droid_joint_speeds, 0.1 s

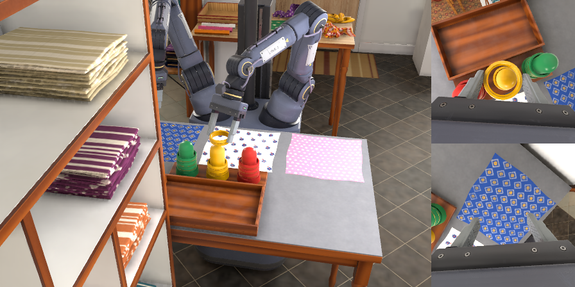R joints -28 -7 -21 110 -30 76 64, 348 -296 181, 9 -11 -99, -77 -64 0, 84. L joints -30 29 4 90 -31 46 21, 529 -14 173, 45 -20 -87, -43 -90 -1, 67. Torso joints 399. Base. Camera 1716 233 940, -82 -18 -55, -20 98 -2

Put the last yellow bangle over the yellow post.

[0.00, 0.00, 0.00, 0.00, 0.00, 0.00, 0.00, 0.24, -0.05, 0.08, -0.05, 0.10, -0.07, -0.15, 0.13, 0.48, 0.000, 0.000, 0.000, 0.00]
